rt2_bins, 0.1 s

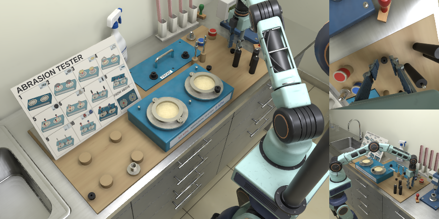R 535 -424 53, -1 0 -100, -99 17 1, 40. Base. Camera -91 670 1002, 46 -46 -76, -70 -72 1

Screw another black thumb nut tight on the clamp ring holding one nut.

0 128 127 124 128 128 128 181 128 128 128
